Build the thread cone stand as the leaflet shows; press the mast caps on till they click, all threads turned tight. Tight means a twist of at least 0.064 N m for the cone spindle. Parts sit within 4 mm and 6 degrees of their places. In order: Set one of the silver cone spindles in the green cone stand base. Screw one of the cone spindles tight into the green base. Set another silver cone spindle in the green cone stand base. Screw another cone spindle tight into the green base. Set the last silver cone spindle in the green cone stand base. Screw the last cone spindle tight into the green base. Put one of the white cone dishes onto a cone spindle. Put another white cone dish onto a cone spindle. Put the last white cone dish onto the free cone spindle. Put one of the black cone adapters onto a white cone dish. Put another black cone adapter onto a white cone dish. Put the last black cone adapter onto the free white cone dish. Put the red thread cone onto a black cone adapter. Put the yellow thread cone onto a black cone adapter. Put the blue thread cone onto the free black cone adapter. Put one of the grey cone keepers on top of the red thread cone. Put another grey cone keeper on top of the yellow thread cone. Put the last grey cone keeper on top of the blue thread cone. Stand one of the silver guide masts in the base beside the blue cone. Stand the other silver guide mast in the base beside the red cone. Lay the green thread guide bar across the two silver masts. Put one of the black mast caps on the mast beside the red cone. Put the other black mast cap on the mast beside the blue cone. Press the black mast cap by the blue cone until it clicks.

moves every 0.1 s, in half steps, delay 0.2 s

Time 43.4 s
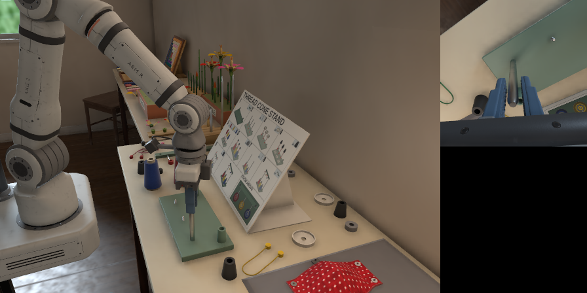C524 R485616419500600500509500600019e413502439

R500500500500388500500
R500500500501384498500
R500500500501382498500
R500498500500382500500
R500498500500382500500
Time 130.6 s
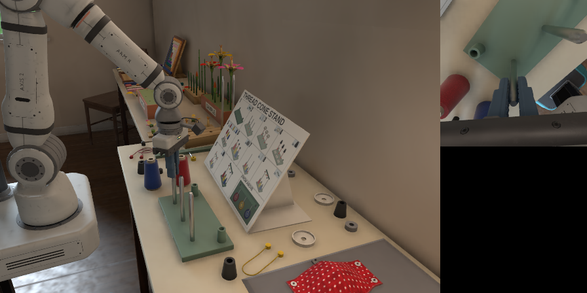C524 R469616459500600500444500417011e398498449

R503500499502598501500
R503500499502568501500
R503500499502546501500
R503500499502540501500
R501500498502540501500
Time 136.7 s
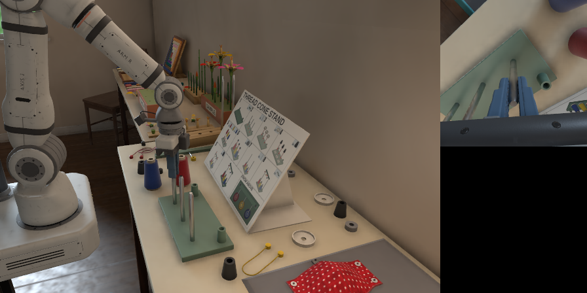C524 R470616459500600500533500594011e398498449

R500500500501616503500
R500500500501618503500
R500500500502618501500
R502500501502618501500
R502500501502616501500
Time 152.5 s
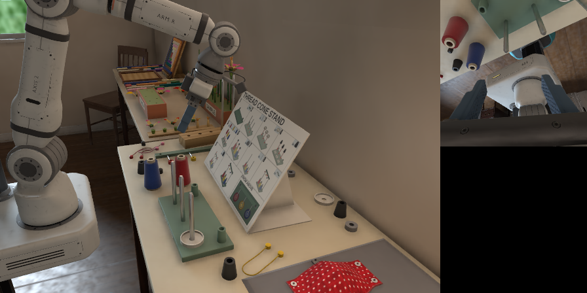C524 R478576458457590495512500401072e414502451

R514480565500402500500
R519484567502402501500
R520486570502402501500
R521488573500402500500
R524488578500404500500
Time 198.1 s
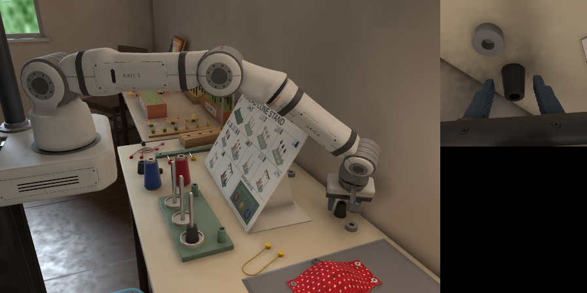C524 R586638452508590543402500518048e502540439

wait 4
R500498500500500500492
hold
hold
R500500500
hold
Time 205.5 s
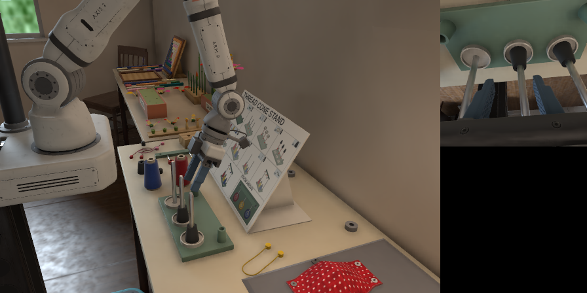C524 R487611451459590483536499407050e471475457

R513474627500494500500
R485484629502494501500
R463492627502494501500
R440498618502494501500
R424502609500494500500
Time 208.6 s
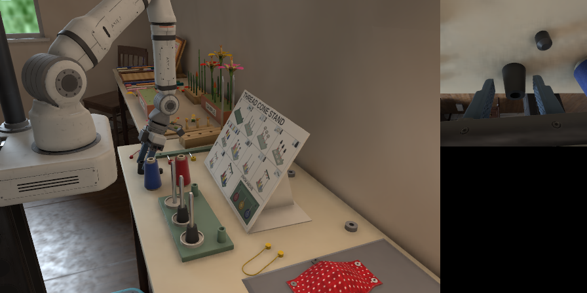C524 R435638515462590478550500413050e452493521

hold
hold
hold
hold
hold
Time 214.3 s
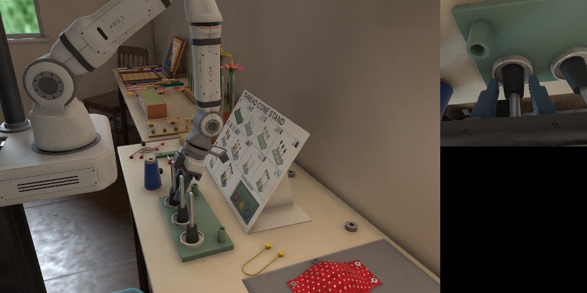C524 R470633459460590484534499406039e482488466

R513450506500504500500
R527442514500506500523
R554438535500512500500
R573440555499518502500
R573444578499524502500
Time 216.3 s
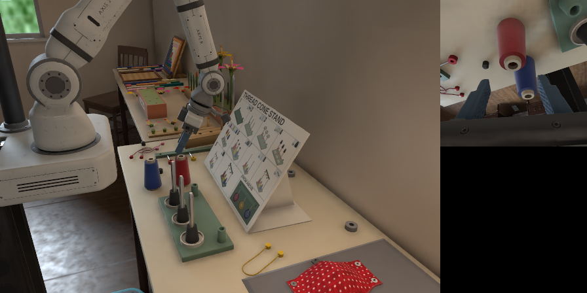C524 R471616495456590500500500400062e465475481

R500552500
R500542500
R500524500
hold
hold
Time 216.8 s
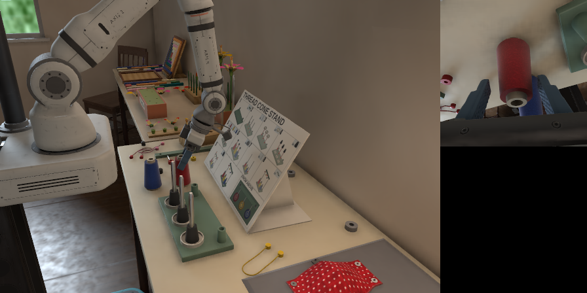C524 R471627495456590500500500400062e473485485

R500498500500500500475
hold
hold
hold
hold
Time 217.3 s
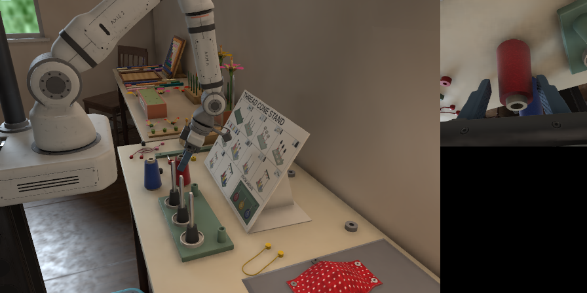C524 R471627495456590500500500400046e473485485

hold
hold
R500500500500500500493
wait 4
R500486500
R501466498500498500500
R500436494500494500500
R498410487500490500500
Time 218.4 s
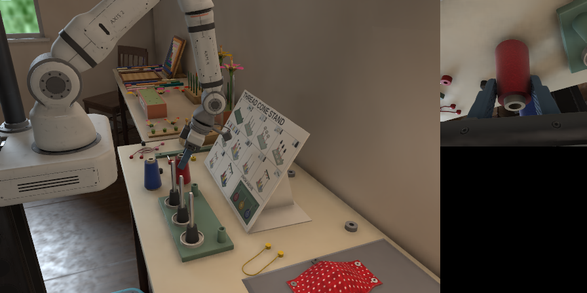C524 R471624495456590500500500400044e472482484

R498392472500484500500
R498388458500478500500
R497392441499476502500
R496400428499476502500
R495414411499476502500
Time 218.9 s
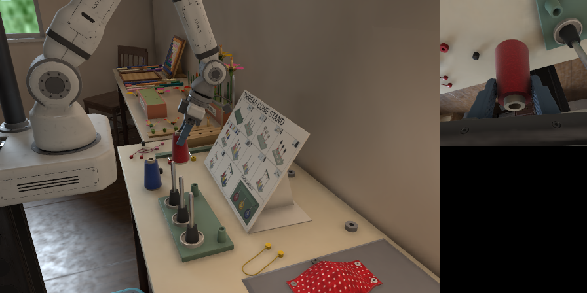C524 R471598487457590494515500401044e453465474

R493430402500476500500
R495456403498480499500
R496482413498486501500
R499504441498490501500
R499516468
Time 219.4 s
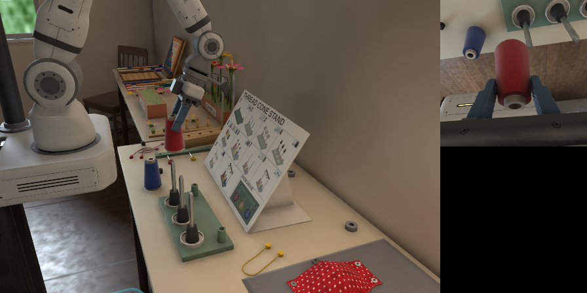C524 R469583463459590486532500405044e440456461

R499514489
hold
hold
R500500500
R500502500
R498508499
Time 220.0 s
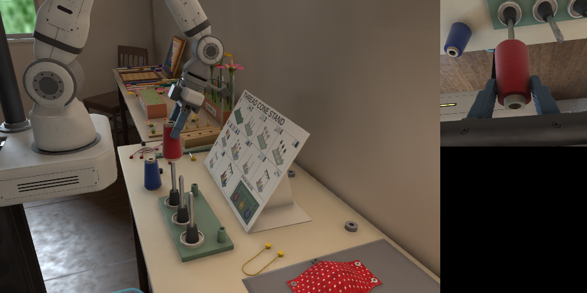C524 R469585459459590484534499406044e441456460

R499516498
R499522498
R501526498
R501536498501500502500
R500548500
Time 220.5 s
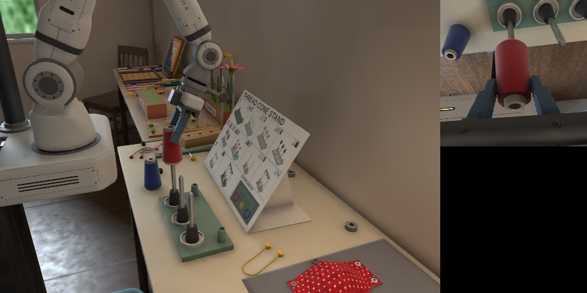C524 R469590459459590484534499406044e445458461

R500562500500500500500
R500570500
R498572499
R498574499
R500572500
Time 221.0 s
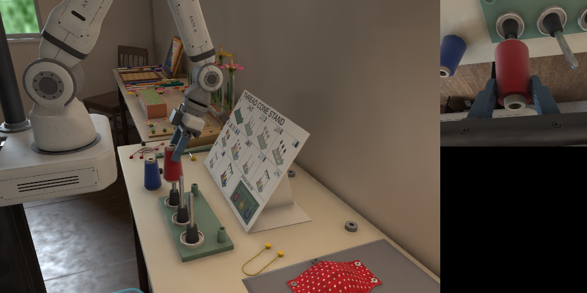C524 R469606459458590485534500406044e460467463

R500568500
R500552500
R500536500
R500516500
R500506500
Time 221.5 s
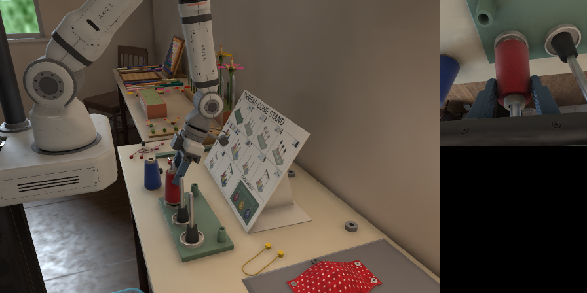C524 R469621459458590485534500406044e473478465

hold
hold
R498500499500500500511
hold
hold
hold
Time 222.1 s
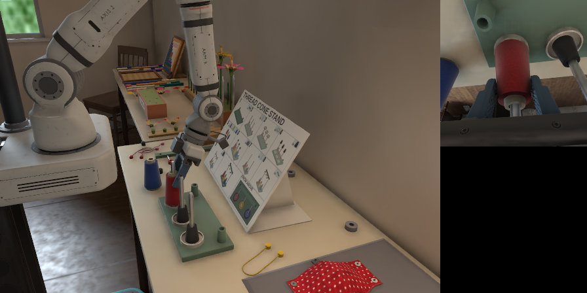C524 R469622459459590485534499406051e473478465

hold
hold
R500482500
R502462501500502500500
R504436501500510500500
R508416502500520500507
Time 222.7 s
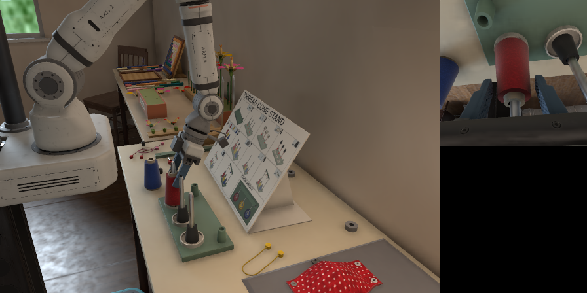C524 R469618459459590485533499406055e471476464

R519396506500534500500
R533384508500546500500
R550382513500556500500
R566388517500562500500
R579398523499566502500
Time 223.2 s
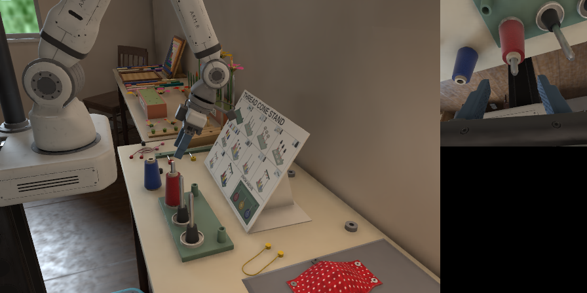C524 R475592460457590499502499400062e452461458

R587408530501570502500
R597418537502572501500
R604428543500572500500
R609440553500572500500
R613452563500572500500
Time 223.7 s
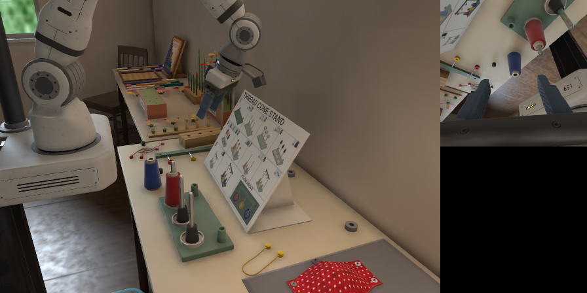C524 R498569468463590524445500416062e447459454

R613466571500570500500
R612480579500566500500
R609496589501560498500
R604510593501554498500
R594526599501544498500
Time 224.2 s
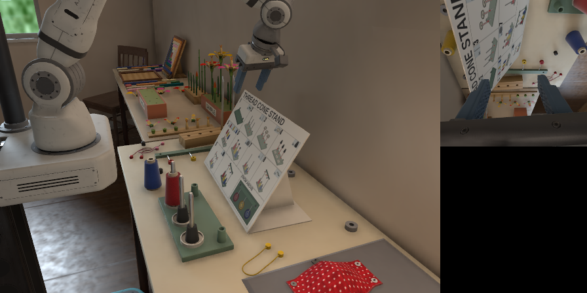C524 R525561487482590540408499460062e455463458

R585542602501532498500
R574558603501518498500
R562572602
R547586595
R537598588
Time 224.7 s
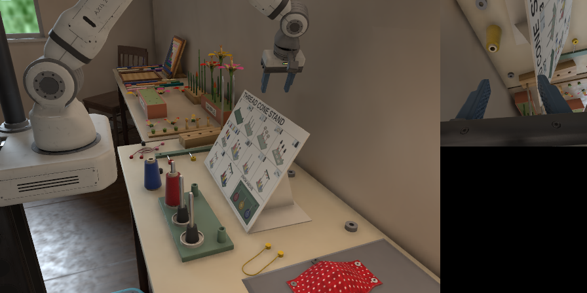C524 R546572512492590543401499483062e470476469

R528610575
R521618563
R512614543
R506602529
R502578513
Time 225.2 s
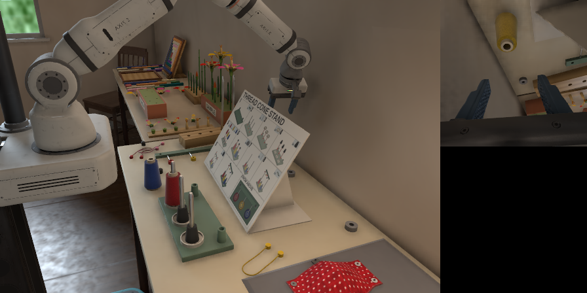C524 R553598529492590543401499483062e483495480

R500552506
R499526502
hold
hold
hold
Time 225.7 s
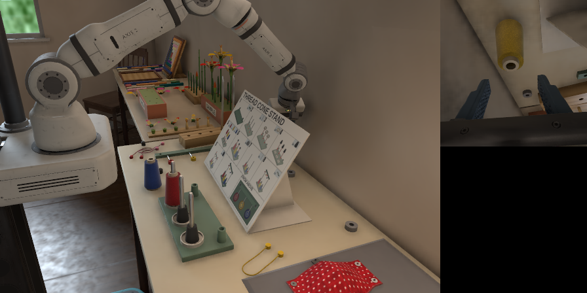C524 R553610531493590543401500483062e487502482

R500516500
R500536500
R502558501
R504564501
R504560501
R502546501
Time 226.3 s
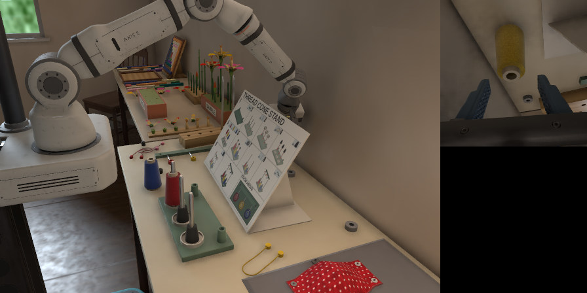C524 R553618531492590543401500483062e490509483

R501526498
hold
R500500500
R500500500500500500475
hold
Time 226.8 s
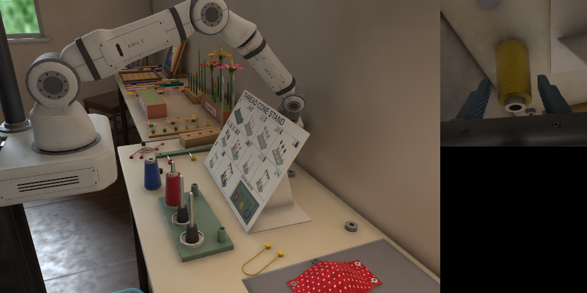C524 R554626531493590543401500483062e492513484

hold
hold
hold
hold
hold
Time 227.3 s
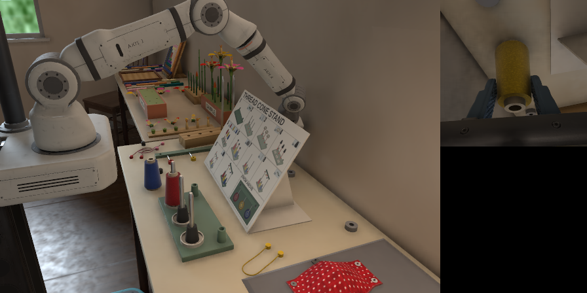C524 R554626531492590543401500483043e492513484

R500498500500500500493
R500498500500500500504
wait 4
R498482499
R498464499
R498440499
R498424501
R496410501500502500500
R494404500
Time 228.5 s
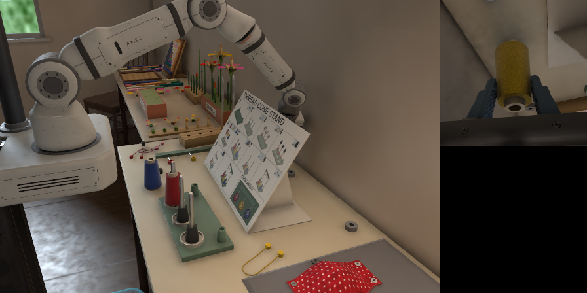C524 R554616532493590543401500483043e489506483

R490396499
R485390500500502500500
R479382500
R471376500500502500500
R465374498499502502500
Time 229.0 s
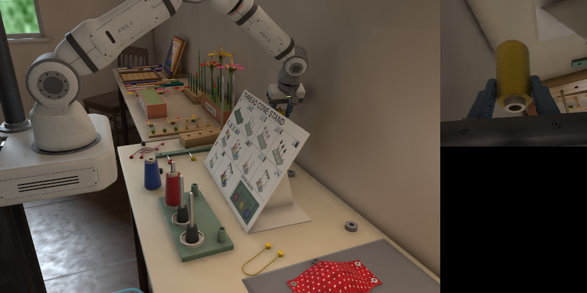C524 R551589531494590543401501485043e479489480

R457376498499504502500
R448382493
R438386490502502501500
R427396485502502501500
R418402480500504500500
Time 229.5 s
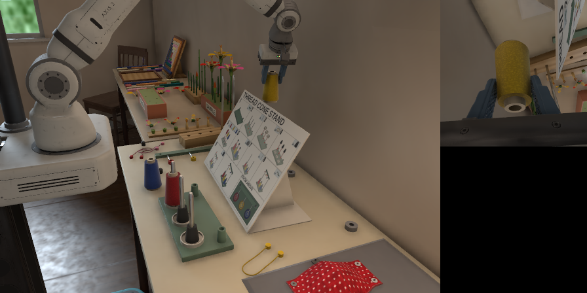C524 R540562530494590543401500487043e461470475

R407414470
R399426462499504502500
R394446450
R392462441499504502500
R394480429
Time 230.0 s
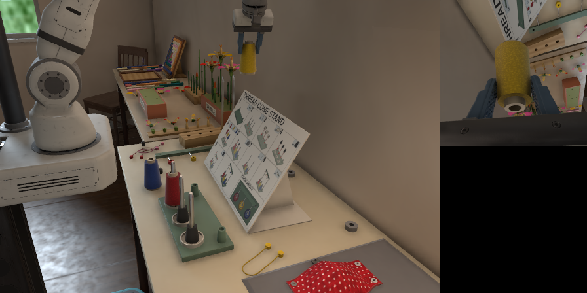C524 R515539522496590544400500491043e435455466

R397494417500504500500
R407510406
R417522400499504502500
R429534396
R439542390498504501500
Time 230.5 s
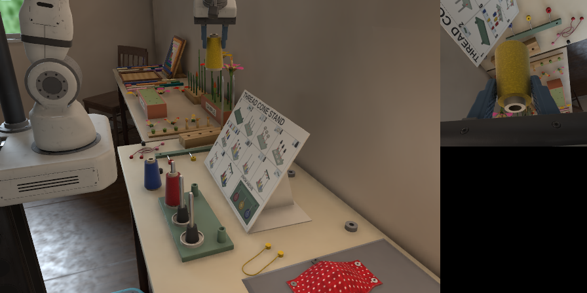C524 R492537503498590544400500494043e409449455

R450548387
R459552386498502499500
R469560385499502502500
R480566386499504502500
R487572388
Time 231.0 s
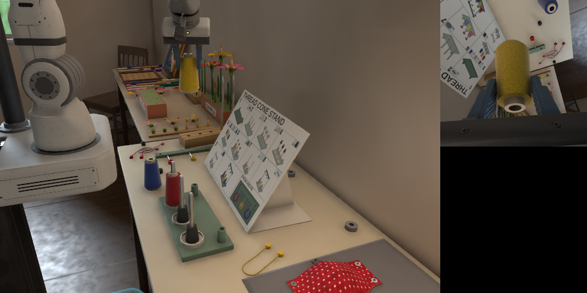C524 R478549476499590544400500497043e400448454

R494576392498502499500
R499586398498502499500
R505592406
R507594427498502501500
R507590448
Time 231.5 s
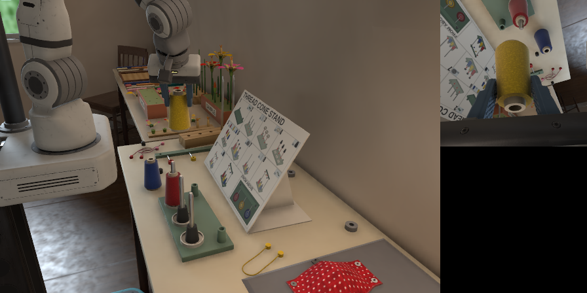C524 R476568449500590545400500499043e418450447

R504570472
R502546486
R499522496
hold
R500500500
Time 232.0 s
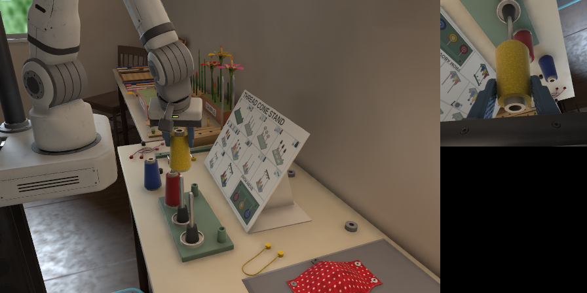C524 R477585440499590544400499500043e433455438

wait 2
R500508500
R501516498
R501522496499500498500
R501526496
R501536498
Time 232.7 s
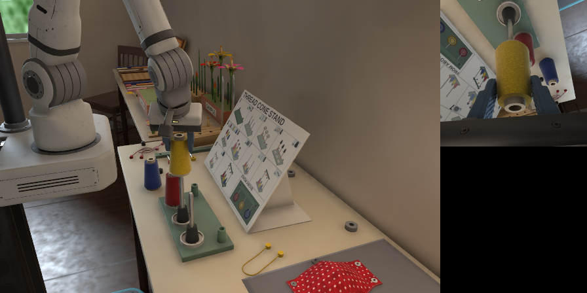C524 R477588440500590544400500500043e436456436

R500548500
R501560498
R498568499
R498572499
R500574500
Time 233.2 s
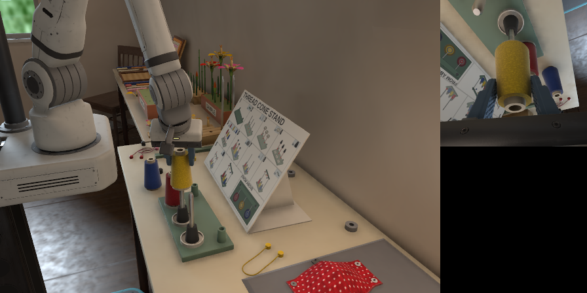C524 R477602439501590543400501500043e447462430

R500572500
R498568499
R498554499
R498536499
R500518500
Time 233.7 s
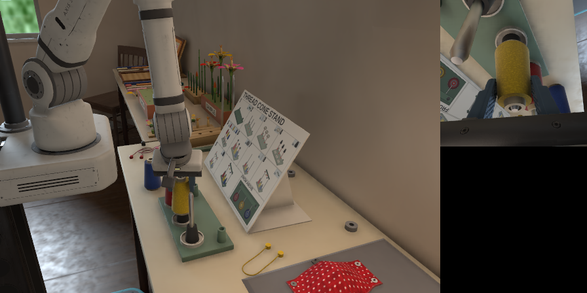C524 R477618439501590543400501500043e463475422

R500504500499500502500
hold
hold
R500500500500500500511
hold
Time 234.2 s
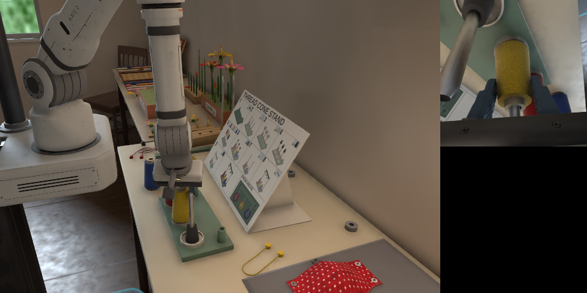C524 R477622439500590543400500500043e465477421

hold
hold
hold
hold
R500484500
R499466502501498498500
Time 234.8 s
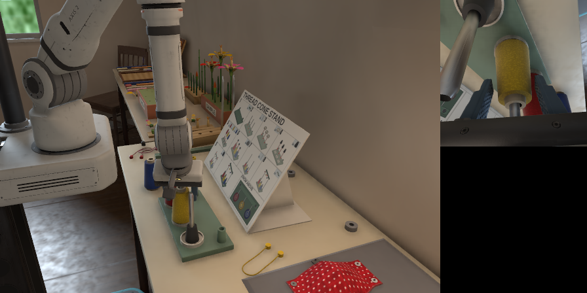C524 R477622439500590543400500500054e465477421

R496444505501488498500
R491432510500476500508
R482422526500458500500
R473420542502442501500
R463428560502428501500
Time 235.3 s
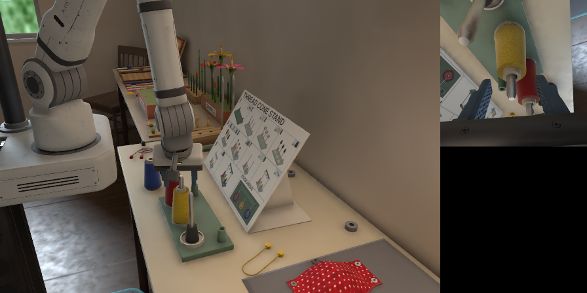C524 R476608442494590542401501484062e454466429

R457440569500418500500
R451454575499414502500
R450466577501412502500
R450480577501412502500
R452490578502412501500
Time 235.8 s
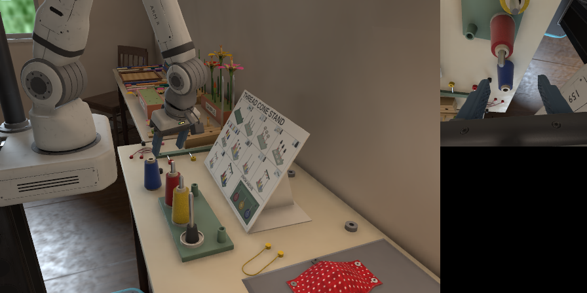C524 R464593459467590527435500424062e443457448

R451502580502412501500
R451514580501412502500
R455530576501414502500
R459546574502420501500
R467562561502432501500
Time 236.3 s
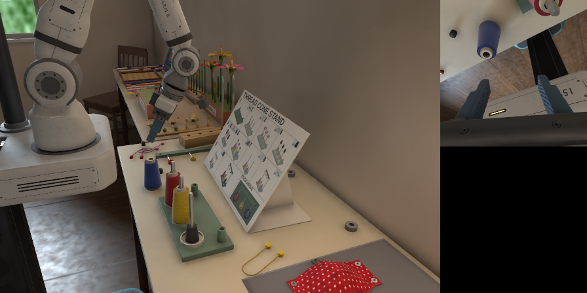C524 R452595479457590496508499400062e442458468

R476568545502446501500
R489558524502464501500
R495540509500480500500
R499520502
R500508500
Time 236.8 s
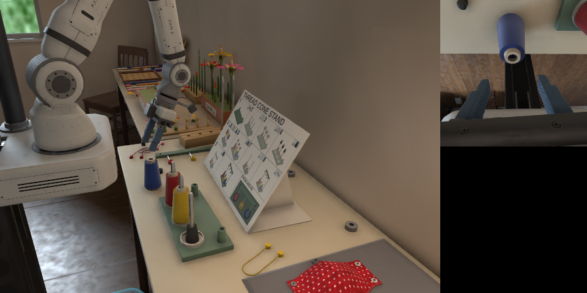C524 R447609489462590478549500413062e450467488

R502502501502500501500
hold
hold
R503522503
R507546504
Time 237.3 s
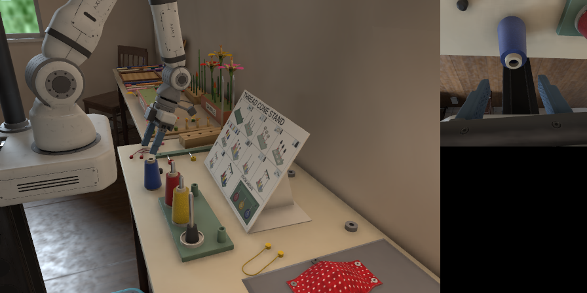C524 R447610489462590478550500413062e451468488

R507562504
R504562501
R500554500
R498542499
R500524500
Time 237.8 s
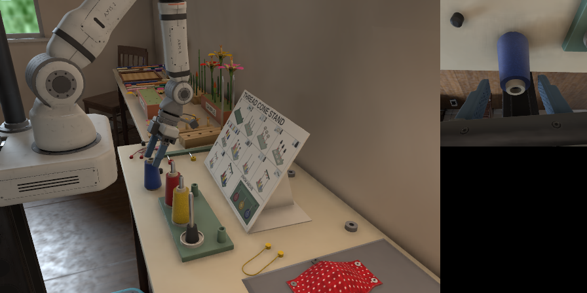C524 R448624490461590478550500413062e461479496

hold
hold
R500498500501500498474
hold
R500500500500500500500
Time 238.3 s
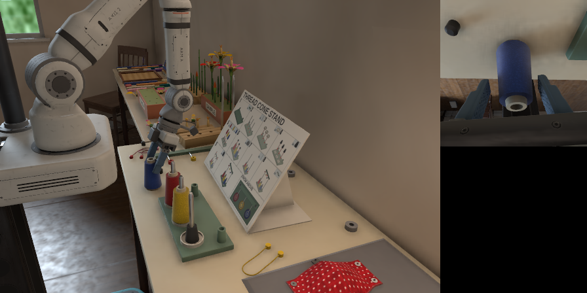C524 R448627490462590478550500413062e463482497

hold
R500500500
hold
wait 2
R500480500
R500458500
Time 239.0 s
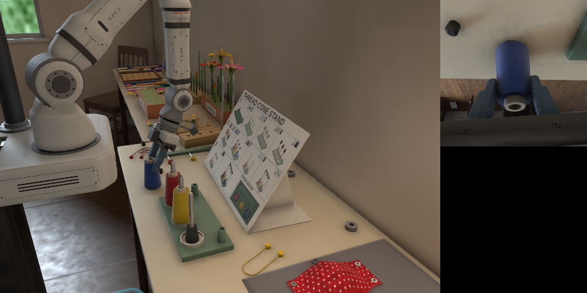C524 R448627490462590478550500413043e463482497

R501424496500502500500
R502398492500504500500
R510380482500506500500
R515376471
R527382452499506502500
